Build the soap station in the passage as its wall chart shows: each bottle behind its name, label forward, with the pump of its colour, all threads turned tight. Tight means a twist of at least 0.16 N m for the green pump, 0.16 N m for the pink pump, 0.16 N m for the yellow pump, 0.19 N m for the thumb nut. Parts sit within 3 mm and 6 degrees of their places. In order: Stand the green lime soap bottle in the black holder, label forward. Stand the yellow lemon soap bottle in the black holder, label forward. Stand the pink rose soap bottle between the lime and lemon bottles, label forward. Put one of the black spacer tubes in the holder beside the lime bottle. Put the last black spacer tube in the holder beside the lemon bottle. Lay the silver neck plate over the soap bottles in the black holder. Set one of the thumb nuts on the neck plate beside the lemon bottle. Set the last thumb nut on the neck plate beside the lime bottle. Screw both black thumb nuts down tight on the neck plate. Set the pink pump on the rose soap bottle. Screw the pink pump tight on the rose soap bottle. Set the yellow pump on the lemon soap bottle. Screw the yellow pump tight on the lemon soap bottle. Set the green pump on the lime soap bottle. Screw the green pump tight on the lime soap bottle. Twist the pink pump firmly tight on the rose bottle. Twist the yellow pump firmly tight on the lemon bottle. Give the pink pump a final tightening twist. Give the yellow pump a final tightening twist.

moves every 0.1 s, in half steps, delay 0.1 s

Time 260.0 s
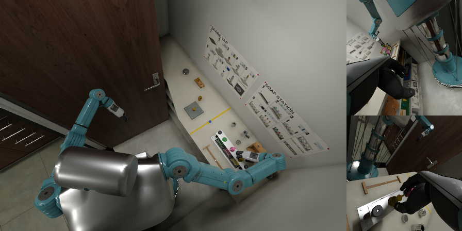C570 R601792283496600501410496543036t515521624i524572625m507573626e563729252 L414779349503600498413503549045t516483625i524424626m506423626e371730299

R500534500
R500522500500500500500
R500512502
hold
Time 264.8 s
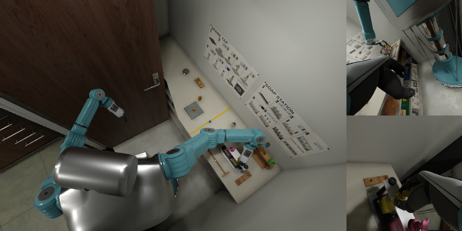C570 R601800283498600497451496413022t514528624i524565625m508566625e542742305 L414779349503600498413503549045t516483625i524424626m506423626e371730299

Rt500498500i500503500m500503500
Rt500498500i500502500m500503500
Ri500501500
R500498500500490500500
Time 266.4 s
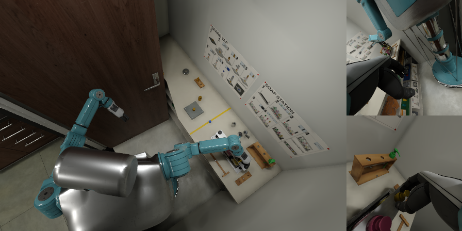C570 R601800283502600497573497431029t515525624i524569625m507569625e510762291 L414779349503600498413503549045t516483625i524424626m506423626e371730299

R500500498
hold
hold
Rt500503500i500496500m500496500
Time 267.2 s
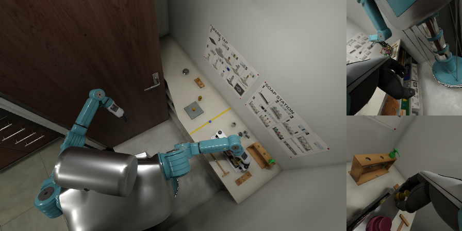C570 R601800283502600497572497431022t515528624i524565625m507565625e510762291 L414779349503600498413503549045t516483625i524424626m506423626e371730299

Rt500501500i499499500m500499500
Rt501513497i498493498m499495498
Rt502521493i498488496m499491495
Rt502519494m499491496
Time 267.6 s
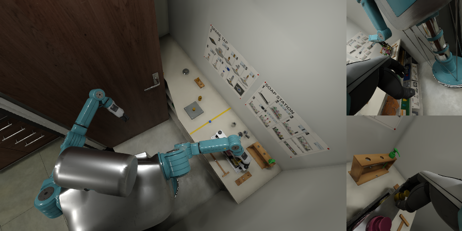C570 R601800283502600497572497431019t515530624i523564625m506564625e510762291 L414779349503600498413503549045t516483625i524424626m506423626e371730299

R500500498t502519494i499489497m500490497
R500500498t502519494
R500500498500502500500
R500500498500508500500t502519494m500491496
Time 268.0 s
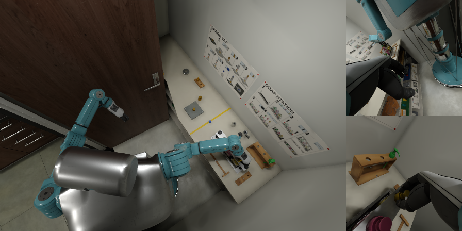C570 R601800283502600497572497431018t515530624i524563625m506563625e510762291 L414779349503600498413503549045t516483625i524424626m506423626e371730299

R500502500500516500500t502517494i498491497m500492496
R500502500500528500500t502516495i498492498m500493497
R500500500500540500500
R500500500500550500500t504518494i498491497m499492496
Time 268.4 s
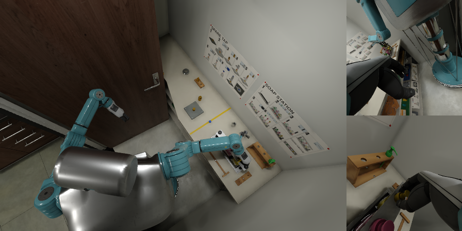C570 R601800283502600497563497423018t513530624i524563625m507563625e512761294 L414779349503600498413503549045t516483625i524424626m506423626e371730299

R500502500500554500500t506519494m499490496
R500500500500556500500
R498500500500556500500t510518495
R498500500500556500500
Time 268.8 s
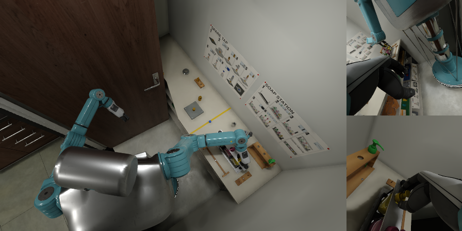C570 R601800283501600497530497405017t508531623i524562625m507563625e520756302 L414779349503600498413503549045t516483625i524424626m506423626e371730299

R498500498500558500500t513518495
R498500498500560502500
R498500500500558502500
R498500500500550500500t515517495i498494498
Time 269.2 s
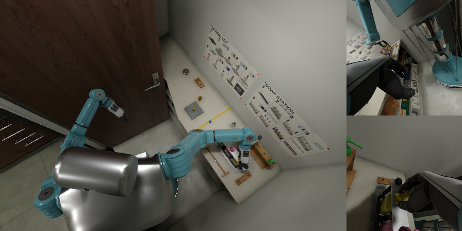C570 R601800283500600497489497401017t508531623i524561624m507564625e531749306 L414779349503600498413503549045t516483625i524424626m506423626e371730299

R496500501500528500500
Rt518517496
hold
R502500500500502500500t515515496i497491498m499493497
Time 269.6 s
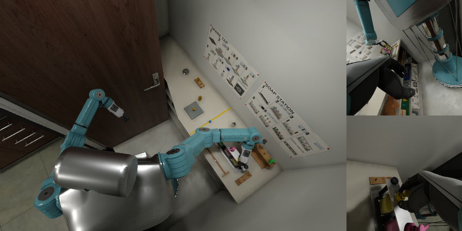C570 R601800283499600497467496406016t509532623i525562625m507562625e537745306 L413779349503600498413503549045t516483625i524424626m506423626e371730299

Rt515514496
Rt514513496i497491497m499494497
Rt514512497i498492498
Rt513511497m500495498
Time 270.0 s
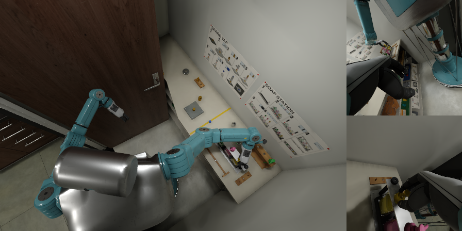C570 R601800283499600496467496406016t509532623i524563626m506562625e537745306 L414779349503600498413503549045t516483625i524424626m506423626e371730299

hold
Rt509507498i498494498m500497499
Rt502502500i499498500m500499500
Rt499500500i500501500m500501500
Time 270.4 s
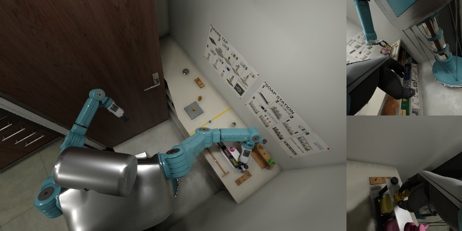C570 R601800283499600496467496406016t509531623i525563626m506562624e537745306 L413779349503600498413503549045t516483625i524424626m506423626e371730299

Rt500499500i500502500m500502500
Rt501499500i500502500m500502500
Rt502498500i500503500m500503500
Rt503495500i500505499m500505500
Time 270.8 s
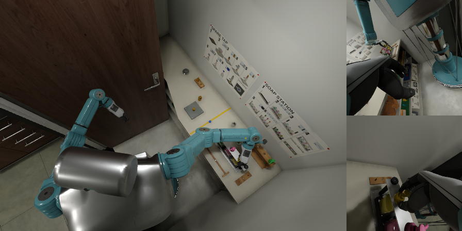C570 R601800283499600497467496406020t508529623i525565626m506564625e537745306 L414779349503600498413503549045t516483625i524424626m506423626e371730299

Rt506494501
Rt505496501i499503500m500504501
Rt504498501
R500500500500496500500
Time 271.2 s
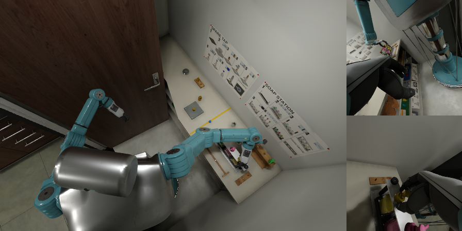C570 R601800283499600497467496406030t513524624i525570625m506568625e537745306 L414779349503600498413503549045t516483625i524424626m506423626e371730299

R500500500500478500500
R500500500500456500500
R500500500500434500500
R498500500500426500500
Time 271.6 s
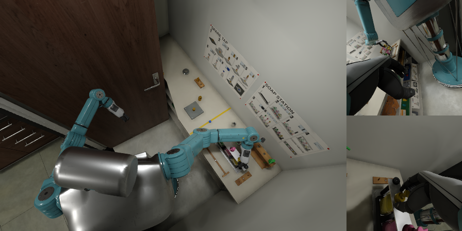C570 R601800283499600496482496402031t514523625i524570626m506570626e533748306 L414779349503600498413503549045t516483625i524424626m506423626e371730299

R498498500500450500500
hold
hold
hold
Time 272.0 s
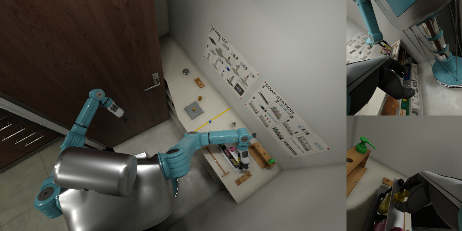C570 R601800283501600496518496402031t514523625i524570626m506570626e523754304 L413779349503600498413503549045t516483625i524424626m506423626e371730299

hold
hold
hold
Rt501503500i500498500m500498500
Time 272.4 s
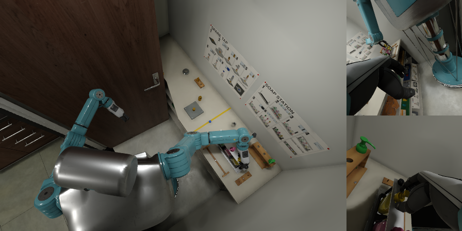C570 R601800283501600496518496402031t514523625i524570626m506570626e523754304 L414779349503600498413503549045t516483625i524424626m506423626e371730299

hold
Rt501512498i499494499m500494498
Rt500503500i500496500m500497500
Rt500508498i500496499m500496499
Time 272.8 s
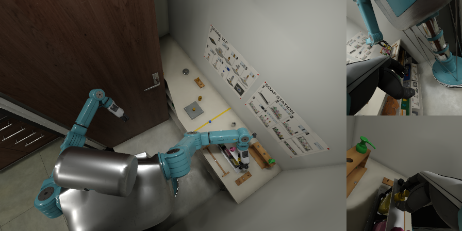C570 R601800283500600496518496402022t515529624i523567625m506566625e523754304 L414779349503600498413503549045t516483625i524424626m506423626e371730299

Rt501512496i499494498m500495498
Rt501511497i499495498m500496498
R500502500500492500500i499494499m500495499
R500502500500480500500t501505499i500496500m500497500
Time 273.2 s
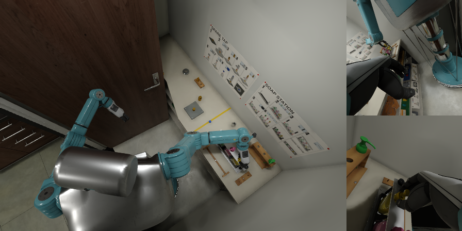C570 R601800283500600496518496402019t515531623i523566625m506564624e523754304 L414779349503600498413503549045t516483625i524424626m506423626e371730299

R500500500500474500500
R500502500500474500500m500498499
R502502500500484500500t499504499i500498499m500499499
R500502500500494500500t499502500m500501500
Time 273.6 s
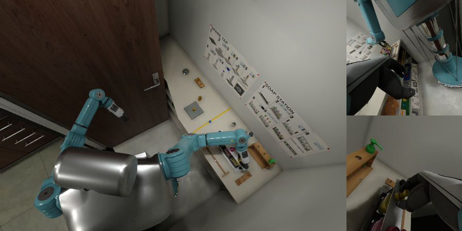C570 R601800283501600496535496406019t516530624i524565626m506564625e518756301 L413779349503600498413503549045t516483625i524424626m506423626e371730299

Ri500499499
hold
Rm500499500
hold
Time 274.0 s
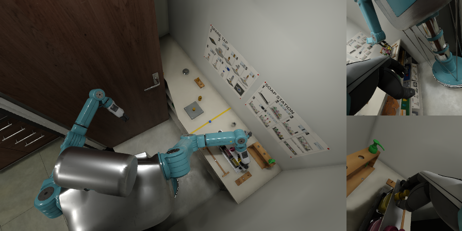C570 R601800283501600496536496407021t515529624i524566625m506565625e518756301 L414779349503600498413503549045t516483625i524424626m506423626e371730299

hold
hold
hold
hold
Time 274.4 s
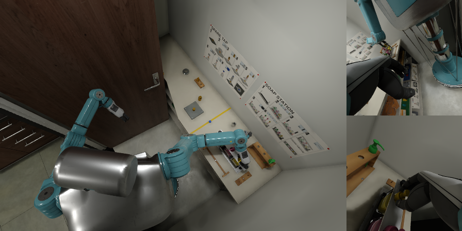C570 R601800283501600496536496407021t515530624i524566625m506565625e518756301 L414779349503600498413503549045t516483625i524424626m506423626e371730299

hold
hold
R502500502t501503499
Rt500501500i500499500
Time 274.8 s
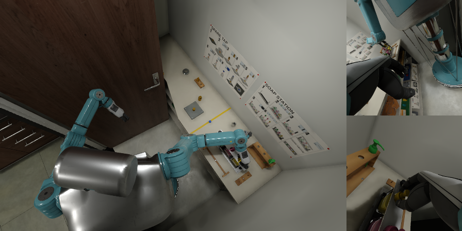C570 R601800283501600497536496407021t515530624i524566625m506565625e518756301 L414779349503600498413503549045t516483625i524424626m506423626e371730299

R500500500t500499500i500501500m500501500
R500496500
R500476500t500498500i500502500m500502500
R500454500t500497500i500503500m500503500
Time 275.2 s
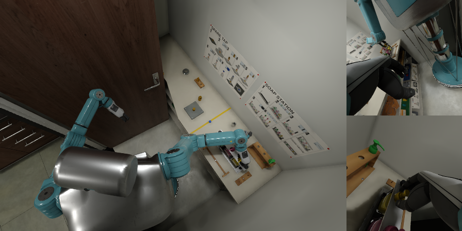C570 R601800283501600497536496407023t515529624i524567625m506566625e518756301 L414779349503600498413503549045t516483625i524424626m506423626e371730299

R500444500500498500500t500494500i500505500m500505500
R505444493500496500500t500489500i500510500m500510500
R518460475500484500500t500487500i500512500m500512500
R536480456500468502500i500508500
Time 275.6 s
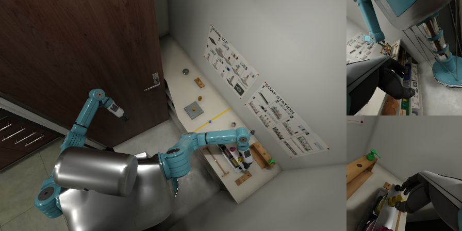C570 R602787282502600497539496408039t515520624i524575625m506574625e520755302 L414779349503600498413503549045t516483625i524424626m506423626e371730299

R566494444500452502500
R597498445500442500500
R615502469500446498500
R623506498500454498500
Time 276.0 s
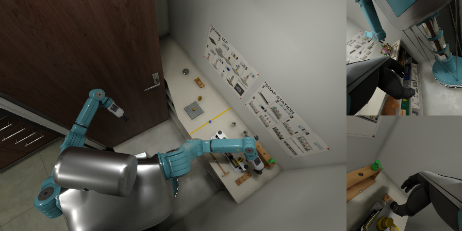C570 R615786272501600497565497424052t515513624i524580625m506580625e527757293 L413779349503600498413503549045t516483625i524424626m506423626e371730299

R623508526502466498500
R615510541502474498500
R587510540502484498500
R557508532502492498500
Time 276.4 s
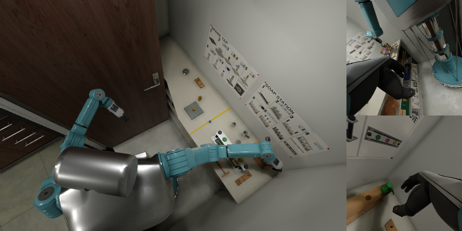C570 R641787275502600498583497445052t515513624i524580625m506580625e546748286 L414779349503600498413503549045t516483625i524424626m506423626e371730299

R531506520
R514504510500498500500
hold
hold
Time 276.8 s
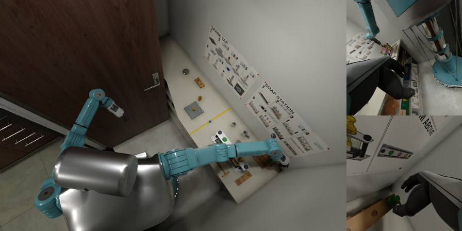C570 R649789280503600498585497448052t515513624i524580625m506580625e554741286 L414779349503600498413503549045t516483625i524424626m506423626e371730299

hold
hold
hold
hold
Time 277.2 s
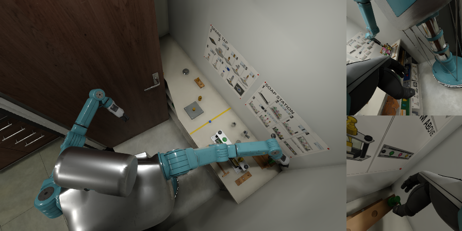C570 R649789280503600498585497448052t515513624i524580625m506580625e554741285 L414779349503600498413503549045t516483625i524424626m506423626e371730299

hold
hold
hold
hold
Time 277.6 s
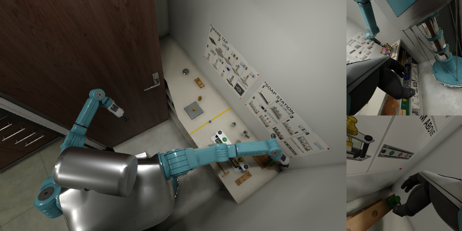C570 R649789280503600498585497448052t515513624i524580625m506580625e554741286 L414779349503600498413503549045t516483625i524424626m506423626e371730299

hold
hold
hold
R500524502t500505500i500496500m500497500
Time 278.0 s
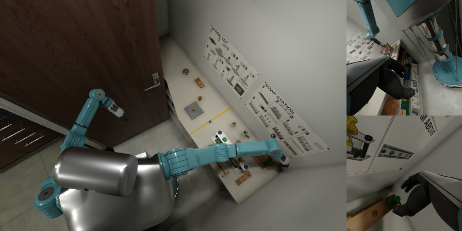C570 R649789280503600498585497448052t515513624i524580625m506580625e554741286 L414779349503600498413503549045t516483625i524424626m506423626e371730299

R499546504t500510500i500491500m500491500
R498554502t500513500i500488500m500488500
R500550500t500511500i500488500m500488500
R500530500t500511500i500489500m500488500
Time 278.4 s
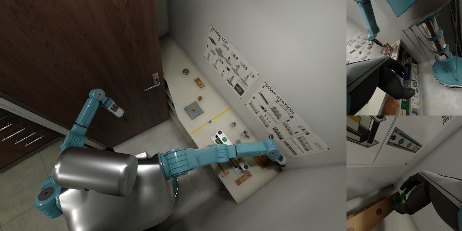C570 R649798280502600498585497448032t515523625i524570625m506571625e555741284 L414779349503600498413503549045t516483625i524424626m506423626e371730299

R500510500t500502500i499499500m500499500
Rt501512497i499495499m500495498
Rt502523492i498490497m500490495
Rt503530488i498485495m499485494
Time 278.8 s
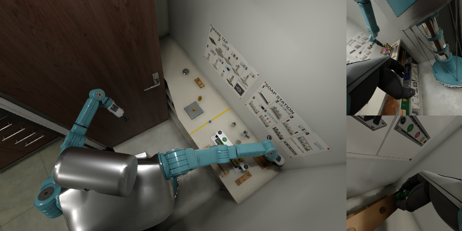C570 R649800280503600498585497448021t515529624i524565625m506566625e555741284 L414779349503600498413503549045t516483625i524424626m506423626e371730299

Rt503527489m499485494
Rt503528488i498484494m499484493
hold
hold
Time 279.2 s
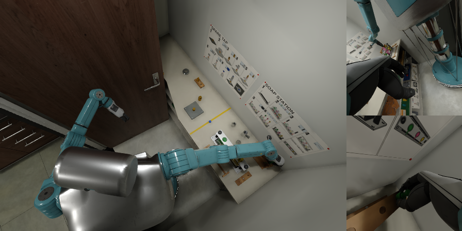C570 R649801280503600498585497448017t515532624i524564625m505564625e555741284 L414779349503600498413503549045t516483625i524424626m506423626e371730299

R500496500t503527489i497485495
R500478500
R500456502t503525490i497486496m500485494
R500442500m501486494
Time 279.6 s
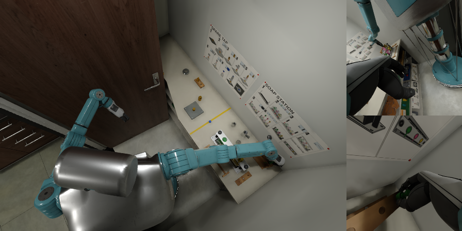C570 R649797280503600498585497448017t515532624i525563625m505564625e554741284 L414779349503600498413503549045t516483625i524424626m506423626e371730299

R500438500t503524491i497487496m501487495
R502436500t503523492
R502436500t503522492i497488496m499487495
R500438500t503521492m499488495
